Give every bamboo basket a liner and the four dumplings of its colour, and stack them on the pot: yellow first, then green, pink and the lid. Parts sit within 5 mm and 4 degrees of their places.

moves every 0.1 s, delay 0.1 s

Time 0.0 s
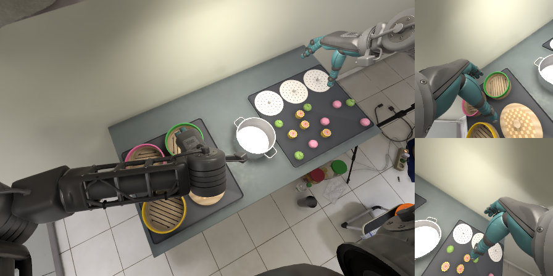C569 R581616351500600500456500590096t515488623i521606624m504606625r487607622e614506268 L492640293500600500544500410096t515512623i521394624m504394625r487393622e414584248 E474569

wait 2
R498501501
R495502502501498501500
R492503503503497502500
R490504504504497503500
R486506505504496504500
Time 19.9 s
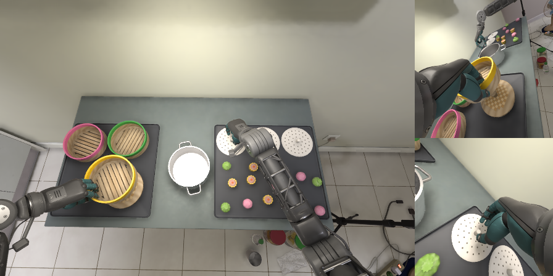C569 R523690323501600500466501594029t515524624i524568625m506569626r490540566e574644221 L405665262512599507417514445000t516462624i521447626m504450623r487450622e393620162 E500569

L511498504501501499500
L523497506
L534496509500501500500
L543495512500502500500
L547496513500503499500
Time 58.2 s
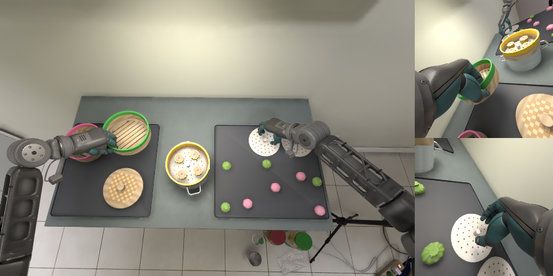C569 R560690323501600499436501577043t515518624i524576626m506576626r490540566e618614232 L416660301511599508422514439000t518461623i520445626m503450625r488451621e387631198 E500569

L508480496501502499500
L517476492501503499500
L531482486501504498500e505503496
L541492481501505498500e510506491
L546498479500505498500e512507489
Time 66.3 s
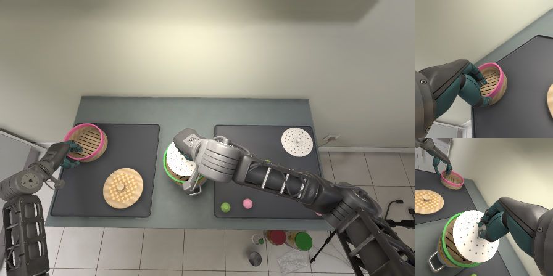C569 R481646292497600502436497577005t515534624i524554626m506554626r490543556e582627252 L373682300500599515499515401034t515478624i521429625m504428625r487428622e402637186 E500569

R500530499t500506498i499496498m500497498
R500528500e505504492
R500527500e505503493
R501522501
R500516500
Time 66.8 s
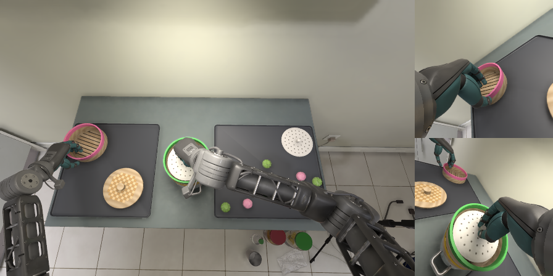C569 R480662292497600502436497577005t515534624i524554625m506554625r490543556e583630247 L373682300500599515499515401034t515478624i521429625m504428625r487428622e402637186 E500569

R500509500
hold
hold
hold
Rt500503499i500498499m500498499
R500501500t501500500i500499500m500499500
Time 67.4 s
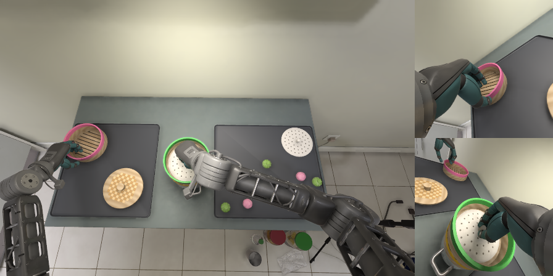C569 R480666292497600502436497577005t515534624i524554625m506554625r490543556e583631245 L373682300500599515499515401034t515478624i521429625m504428625r487428622e402637186 E500569

Rt500498500i500502500m500502500
R500499500t500496500i500504500m500505500
R500494500t500489500i501513500m500515500r500499502
R500488500t500477500i500521500m500522499r500499505
R500478500t500482500i500524500m500522500r500499505
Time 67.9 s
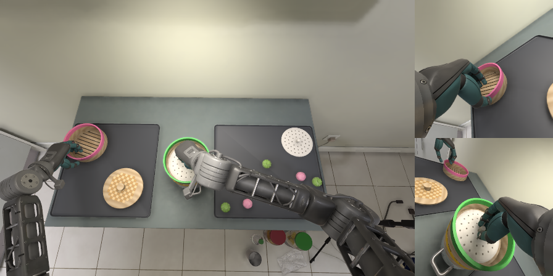C569 R480666292497600502436497577015t515529624i524559625m506560625r490543556e583631246 L373682300500599515499515401034t515478624i521429625m504428625r487428622e402637186 E500569

R501468501t500489500i499516500r500499506
R508462501500501500500r500499505
R518462502500502499500r500499504
R533475503501505497500r500499503
R545491504502507495500e531489495
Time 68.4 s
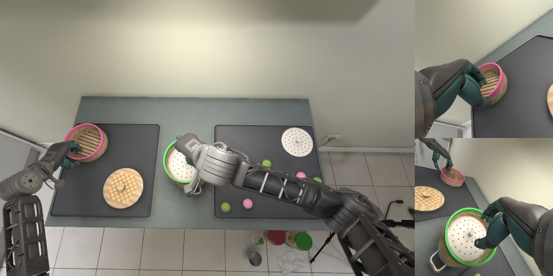C569 R483649292497600502437497578055t515511624i524582625m506581625r490541564e585628249 L373682300500599515499515401034t515478624i521429625m504428625r487428622e402637186 E500569

R550503504502508494500e537489488
R550509505501509494500e535490484
R544521504501509495500e530493480
R537531503502508495500
R525542502502508494500
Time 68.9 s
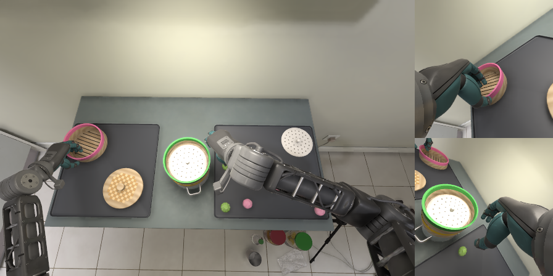C569 R508651294507600505449499586055t515511624i524582625m506581625r490540566e602623243 L373682300501599515499515401034t515478624i521429625m504428625r487428622e402637186 E500569

R514548502502509494500
R505551501502509495500
R503551501502508495500
R502547500501506496500e488511493
R501541500501504497500
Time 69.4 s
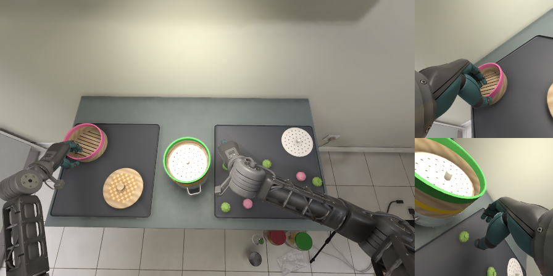C569 R516676295517598506463501593055t515511624i524582625m506582625r490540566e602628234 L373682300500599515499515401034t515478624i521429625m504428625r487428622e402637186 E500569

R500529500
R500518499
R501508500
R500502501
hold
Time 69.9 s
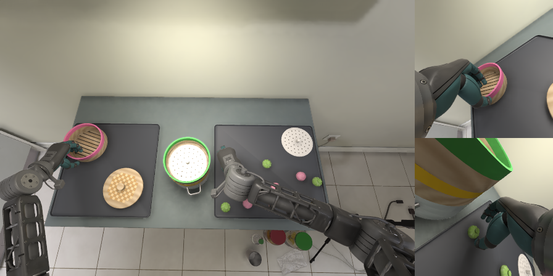C569 R517689295520598506466501594055t515511624i524582625m506582625r490540566e599631232 L373682300500599515499515401034t515478624i521429625m504428625r487428622e402637186 E500569

hold
hold
hold
R500506500t500506500i500495500m500495500
R500512500
R500517499i500495500m500495500
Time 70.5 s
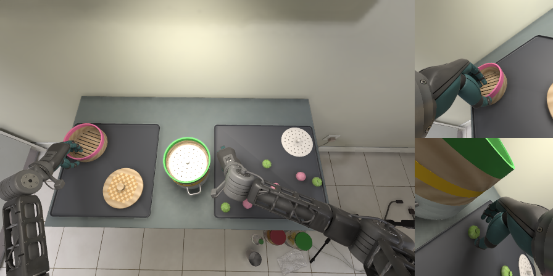C569 R517691295520598506466501594051t515514624i524580625m506579625r490540566e598631232 L373682300500599515499515401034t515478624i521429625m504428625r487428622e402637186 E500569

R500519499t500504500i500495500m500495500
R500516499t500504500i500495500m500495500
R500511500i500495500m500495500
R500505500t500504500i500495500m500495500
Rt500503500i500495500m500495500
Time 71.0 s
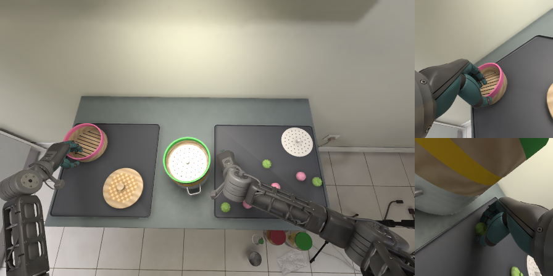C569 R517698295520598506466501594038t515520624i524572625m506572625r490540566e597633230 L373682300500599515499515401034t515478624i521429625m504428625r487428622e402637186 E500569

Rt500504500i500495500m500495500
Rt500504500i500495500m500495500
Rt500499500i500495500m501500500
R500499500t500502499i500499499m500499499
R500494500t500507499i499498499m500497499r500500498
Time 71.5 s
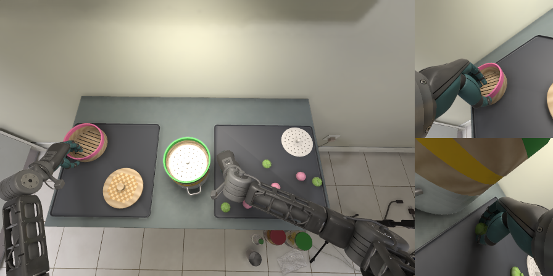C569 R517699295520598506466501594031t515521625i524566626m506567626r490540566e597633230 L373682300500599515499515401034t515478624i521429625m504428625r487428622e402637186 E500569

R500487500t501512498i499497499m500495498r500500497
R501474500t500508499m500497499e507493506
R500462500500498500500t500505499m500497499r500500497
R499454501500491500500t500503500i500497500m500497500r500500497
R498452500500485500500t499500502i501498501m500498502r500500503
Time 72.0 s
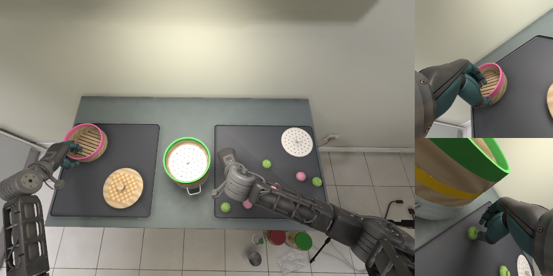C569 R517686295520598507464501593017t516531623i523563625m506563624r490540562e599630232 L373682300501599515499515401034t515478624i521429625m504428625r487428622e402637186 E500569

R499462500500487499500i500498501m500498502
R500482500t499501501i500497500m500497501
Rt500505500i500495500m500495500
Rt500506500i500495500m500494500
Rt500505500i500495500m500494500
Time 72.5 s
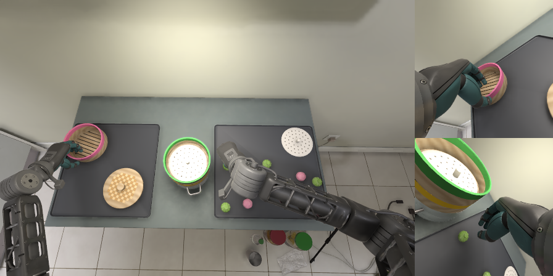C569 R516674295519598510451501587010t515533625i524558625m506558626r490540566e604625236 L373682300500599515499515401034t515478624i521429625m504428625r487428622e402637186 E500569

Rt500505500i500494500m500494500
Rt500497500i500502500m500505500
R500503500t500483499i500519500m500518499
R501508500500502500500t500474500i501527500m500525500
R502517500500505500500i500522500m500521500
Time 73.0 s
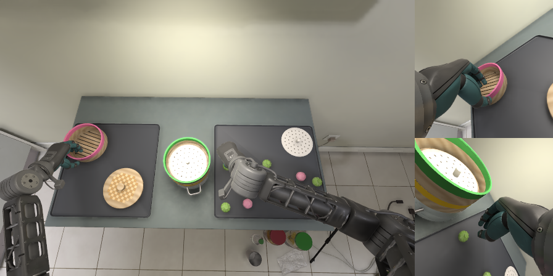C569 R516674295519598510451501587020t515529625i524564626m506564625r490540566e604625235 L373682300500599515499515401034t515478624i521429625m504428625r487428622e402637186 E500569

R502524500500509500500i500513499m500513500
R502527500500510500500
R501526501500510500500
R501521501500507500500m500501500
R501514500
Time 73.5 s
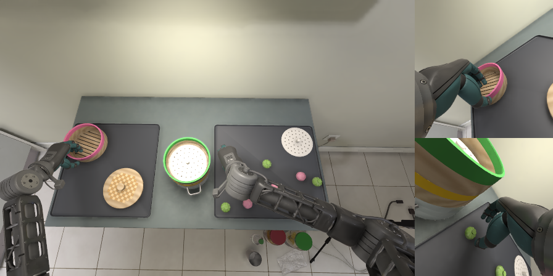C569 R517687295521598506465501594055t515512625i524582625m506581625r490540566e600630232 L373682300500599515499515401034t515478624i521429625m504428625r487428622e402637186 E500569

R501508500
hold
hold
hold
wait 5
R499505499t500505500i500495501m500495500
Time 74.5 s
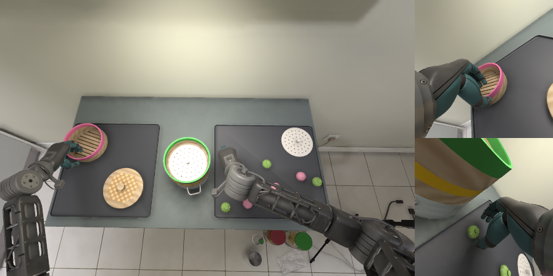C569 R518690295521598506466501594055t515511625i524582625m506582625r490540566e599631231 L373682300500599515499515401034t515478624i521429625m504428625r487428622e402637186 E500569

R499512499
R499517499t500505500i500495500m500495500
R500518499t500504500i500494500m500495500
R500516500t500504500i500494500m500495500e498501500
R500511500t500504500i500495500m500495500
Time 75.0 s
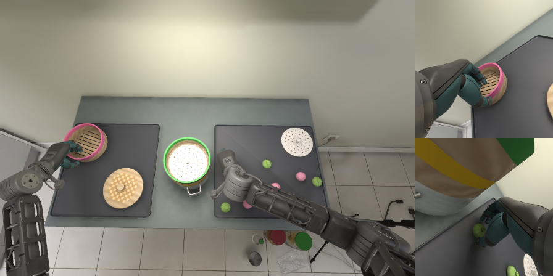C569 R517697295521598506466501594043t515517625i524575626m506575625r490540566e597632230 L373682300500599515499515401034t515478624i521429625m504428625r487428622e402637186 E500569

R500505500t500505500i500494500m500495500
Rt500505500i500494500m500495500
Rt500505500i500494500m500495500
Rt500505500i500494500m500495500
Rt500503499i499498499m500499499
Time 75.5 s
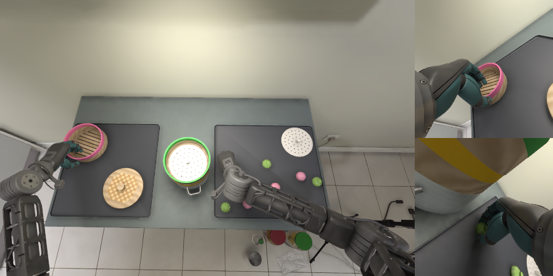C569 R517699295521598506466501594031t515522625i524567626m506568626r490540566e597633230 L373682300500599515499515401034t515478624i521429625m504428625r487428622e402637186 E500569

Rt500508498i499497499m500498499r500500499
Rt501513497i499495498m500496498r500500497
Rt501513497
R500499501i499493498m500494498r500500497
R500494500r500500497
